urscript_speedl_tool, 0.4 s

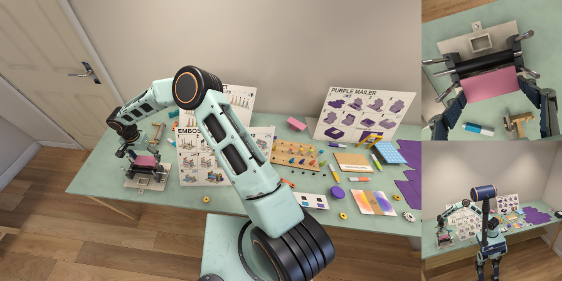R -318 679 398, 0 100 1, -99 0 11, 109. Base. Head 6 53. Camera 755, 0 80 60, 100 0 0

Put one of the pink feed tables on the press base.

speedl(in_tool([0.001, 0.001, 0.021, 0.00, 0.00, 0.00]), a=5)
rq_move(72)
set_base([0.000, 0.000, 0.000])
set_head([0.00, 0.00])
